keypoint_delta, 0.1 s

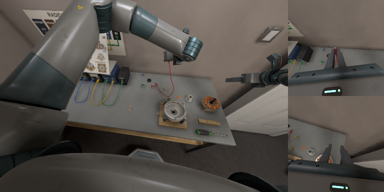R 552 432 437, -2 75 66, 100 1 3, 37. L 158 361 554, -6 65 76, 100 0 8, 11. Base. Camera 662, 0 81 59, 100 0 0

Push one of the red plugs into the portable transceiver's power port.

R500500500500501500500500500 L480434525494491506516491509 B500500500
